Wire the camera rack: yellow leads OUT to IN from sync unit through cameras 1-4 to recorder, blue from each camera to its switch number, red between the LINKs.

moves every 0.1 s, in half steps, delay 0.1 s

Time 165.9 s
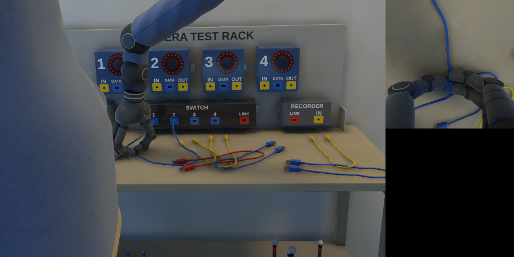C517 R449621580489599510418496443006t500483658i515507659m485515659e538479520

R502466495
R505438492500504500500
R512406487498518501500e529450482
R519386477498534501500
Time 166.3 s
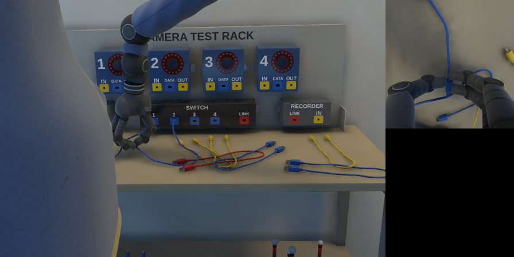C517 R450612578489599510416496446006t500483658i515508659m485515659e541475519

R530382471496544501500
R543390477497550503500e556454461
R556404506497552503500
R565422539495552504500
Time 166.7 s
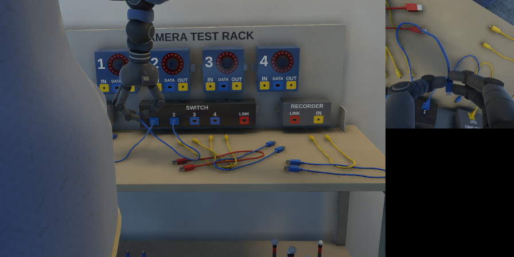C517 R458588574490599513403494476006t500483658i515508659m485515659e552464512

R566442571495548504500
R561462590499538503500e496494501
R554474601500524500500e481496512
R543486599e469504521
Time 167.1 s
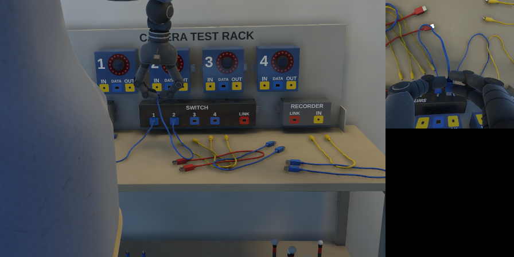C517 R472578591491599513401490507006t500483658i515508659m485515659e556460508

R523504581e466514524
R507512562502500499500e465514525
R502510542
R499502526
